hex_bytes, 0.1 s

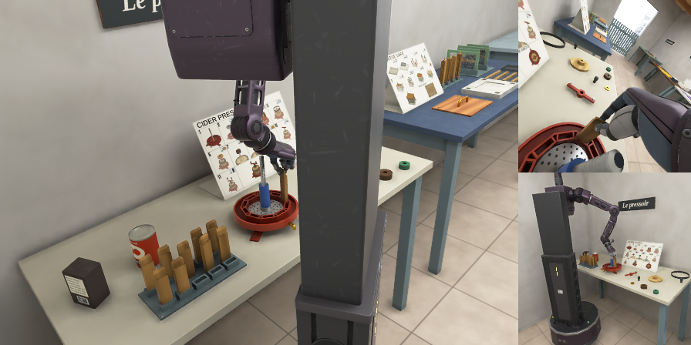R 23 529 1006, -2 98 17, 93 -4 36, 0, tips 13 33 105, 14 47 105, 5 36 58, -8 35 51, -18 33 47. Base. Camera 670, -4 47 88, 100 8 0

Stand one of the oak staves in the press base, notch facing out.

801806831800800800FFF800800800800800800800800800800800800800800800800800800
